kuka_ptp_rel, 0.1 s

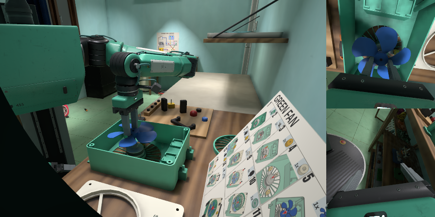R joints -20 6 -17 126 -126 91 -121, 268 -3 667, -13 81 -57, 60 52 61, 110. L joints 75 49 -76 129 84 -98 107, 436 184 868, 1 0 -100, 48 -88 1, 39. Torso joints 532. Base. Camera 913 -83 1153, -71 60 -37, 65 76 -1

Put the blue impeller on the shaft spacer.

L: PTP_REL {A1 -0.17, A2 0.10, A3 -0.08, A4 0.01, A5 -0.21, A6 0.12, A7 -0.10}
L: GRIP(0.3)
